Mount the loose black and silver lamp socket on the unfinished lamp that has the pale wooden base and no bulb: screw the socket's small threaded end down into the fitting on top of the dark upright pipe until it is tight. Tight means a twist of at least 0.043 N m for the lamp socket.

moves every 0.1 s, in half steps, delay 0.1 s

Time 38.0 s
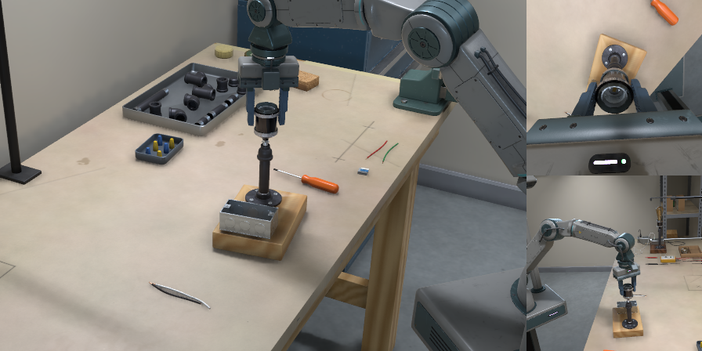C529 R509678627500600500600500505050e575607569

R500500500500614498500
R500500500500612498500
R500500502498612500500
R500500502498612500500
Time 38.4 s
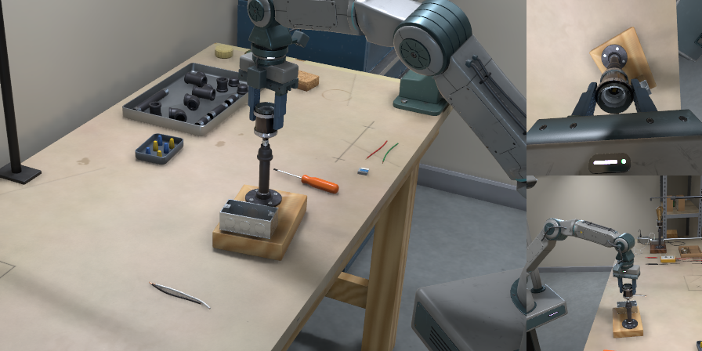C529 R509678627500600500571500430050e571609565

R500500502498612498500
R500500502500612498500
R500500502500612498500
R500500502498612500500
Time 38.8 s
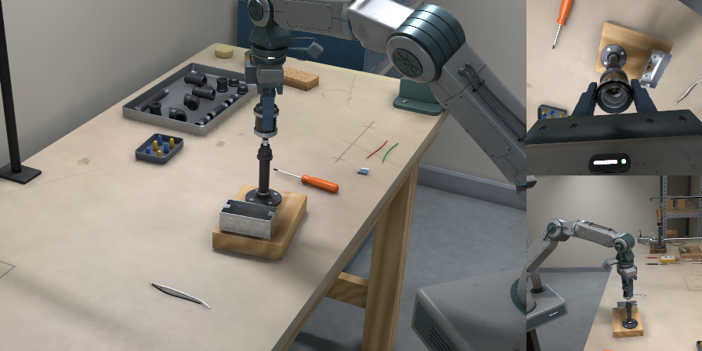C529 R509678627500600500498500400050e568611562

R498500502498608500500e479516484
R500500502498572500500
hold
R500500502500504500500
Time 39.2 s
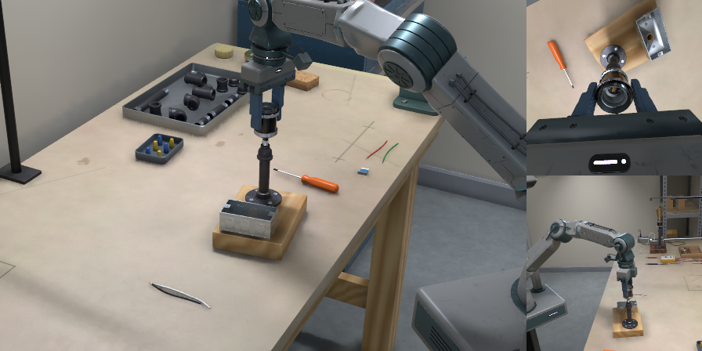C529 R509678627500600500433500425050e565613559

hold
R500500502500500500510
hold
hold
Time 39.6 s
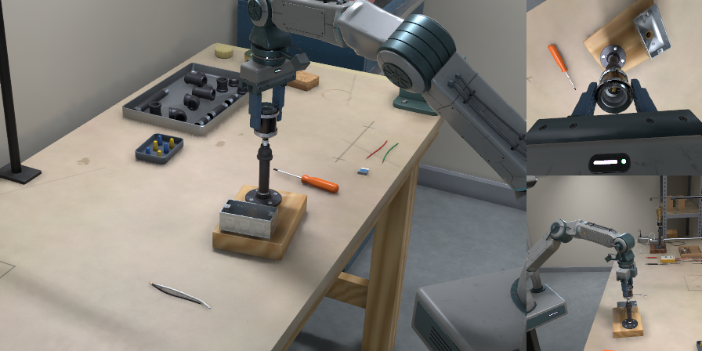C529 R509678627500600500431500427059e565613558

hold
R502500500500494500500
R500500500500458500500
R500500500500416500500
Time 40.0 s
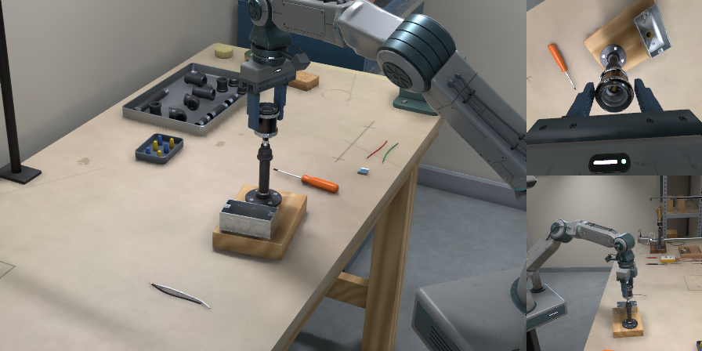C529 R509678627500600500433500426060e565613559

R500500500502392500500
R502498500502388502500
R502498498500388502500
R500500500500388500500
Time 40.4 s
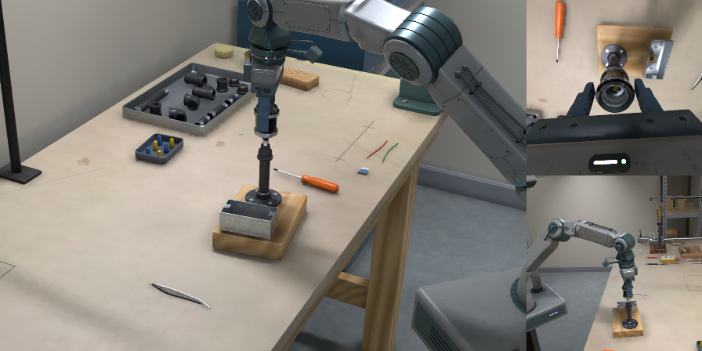C529 R509678627500600500495500400060e568611562

R500500500502388500500
R500500500502388502500e513492513
R502498500500388502500
R500500500500388500500
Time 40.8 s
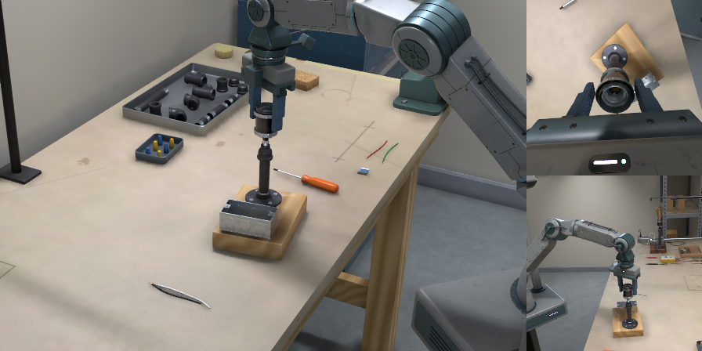C529 R509678627500600500569500428060e572609565

R500500500500388500500
R500500500500388500500
R502498500502388502500
R502500500502388502500
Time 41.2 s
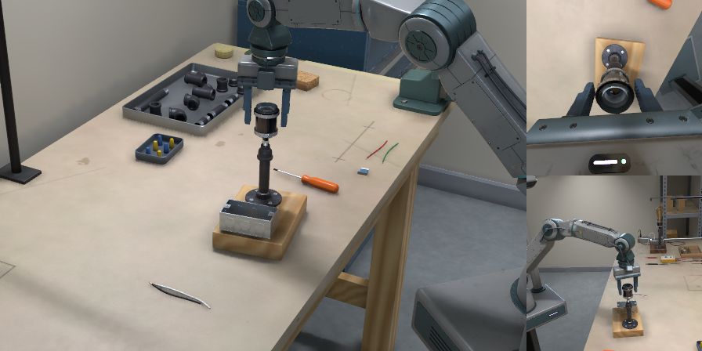C529 R509678627500600500600500501060e574608569

R502500498500388500500
R500500500500386500500
R498500500500386500500e509498513
R500498500500388502500
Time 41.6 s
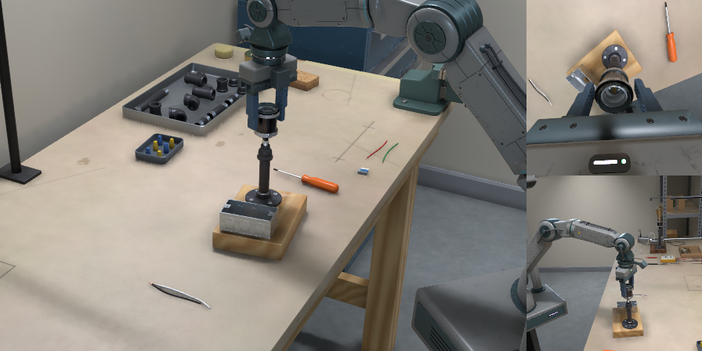C529 R509678627500600500567500574060e578607573

R500500500500388502500
R502500502502388500500
R502500500502388500500
R500500498500388500500
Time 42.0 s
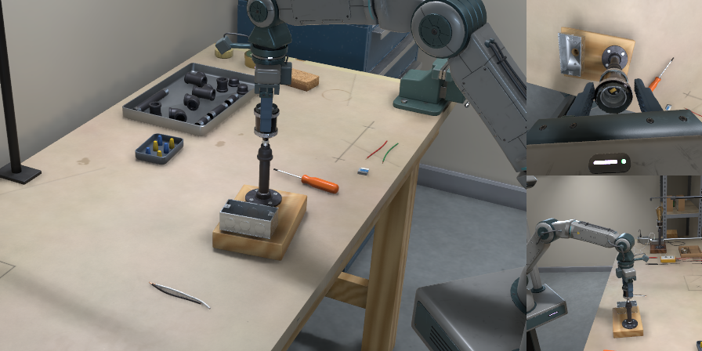C529 R509678627500600500492500600060e580606576

R500500500500388502500
R500500500500388502500
R502498500500388502500
R500500500500388500500
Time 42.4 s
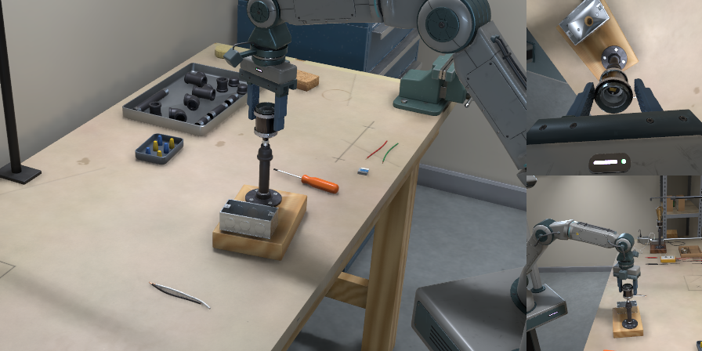C529 R509678627500600500422500563060e583606581

R500500500502388500500e507504513
R500500500500388500500
R500500498500388502500
R502500502500392502500
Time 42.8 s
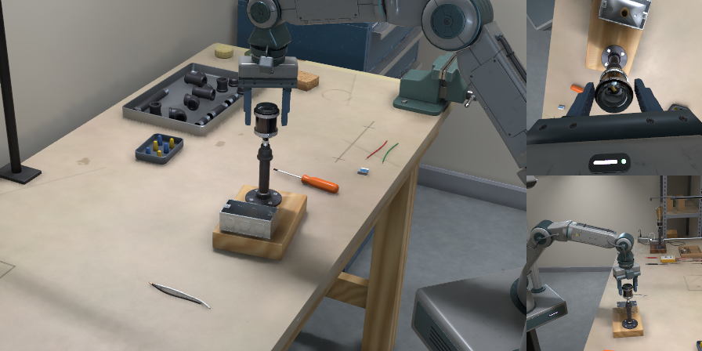C529 R509678627500600500401501486060e585607584

R502500500500428500500
R500500498500470500500
hold
hold
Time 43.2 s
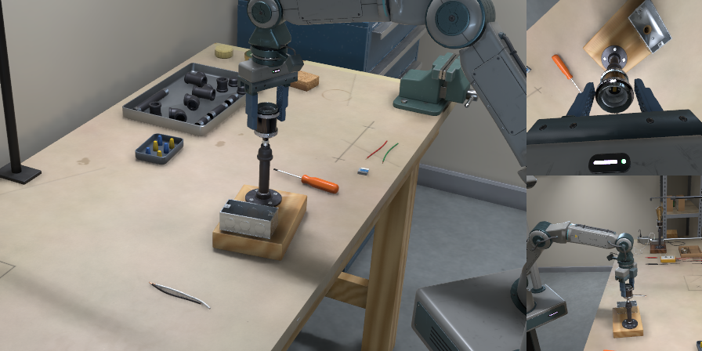C529 R509678627500600500422500438060e587608587

R502498500500502500488
hold
R500500500
hold
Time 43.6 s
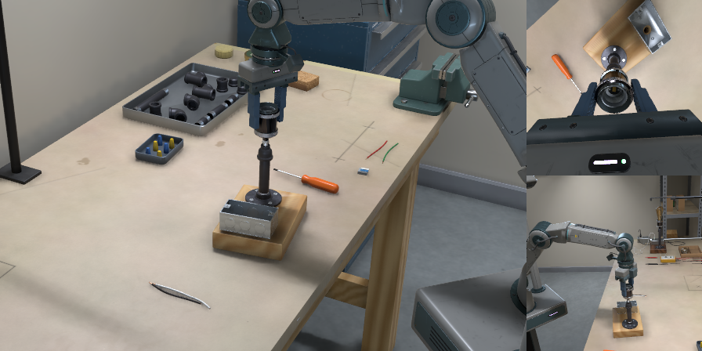C529 R509678627500600500421500438050e587607587

R500500500500506500500
R500500500500540500500
R500500500500582500500
R500500500500608500500
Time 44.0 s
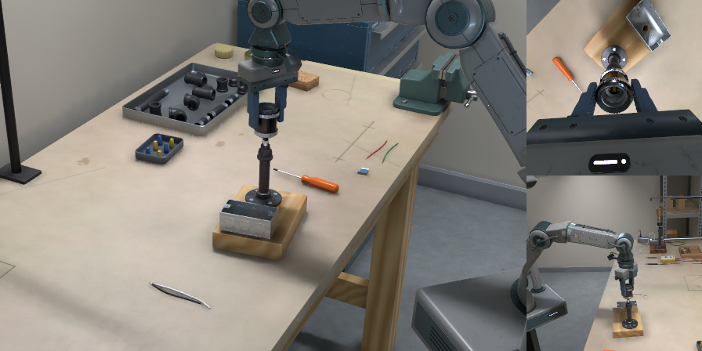C529 R509678627500600500415500447050e586607586

R500500500500612500500
R500500500500612500500
R500500500500612500500e484496477
R500500500498612500500
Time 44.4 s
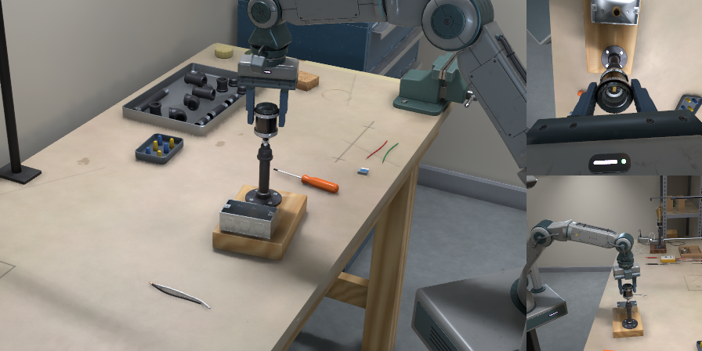C529 R509678627500600500403500524050e584606582

R500500500498612500500
R500500502500614498500
R500500500500614498500
R500500500500612498500
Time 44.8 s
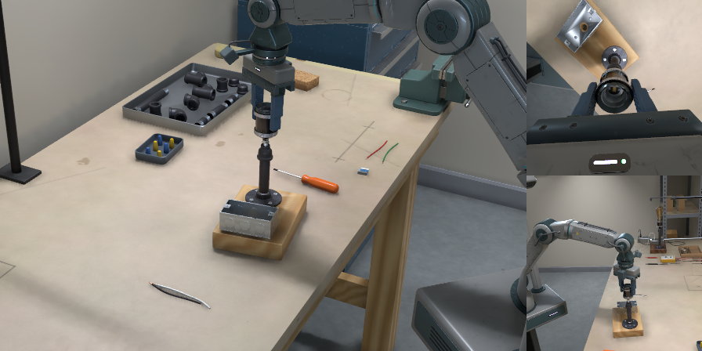C529 R509678627500600500451500587050e581606578

R500500500498612500500
R500500500498612500500
R500500500498612500500
R500500500498612498497
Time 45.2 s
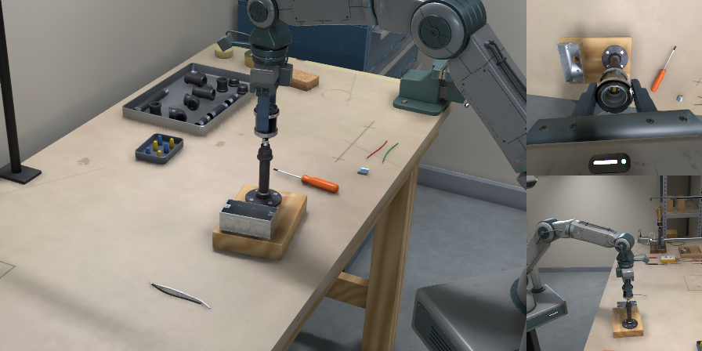C529 R509678627500600500530500595050e579606575

R500500500498612498500e482504478
R500500502500612500500
R500500502500612500500
R500500502498612500500
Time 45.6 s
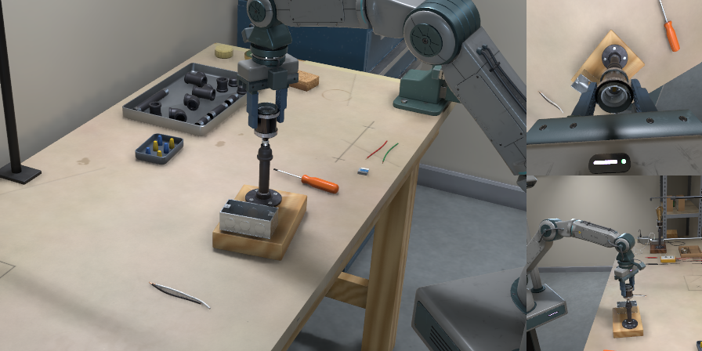C529 R509678627500600500590500544050e576607571

R500500500498612500500
R500500500500612500500
R500500502500612498500
R500500502498612498500
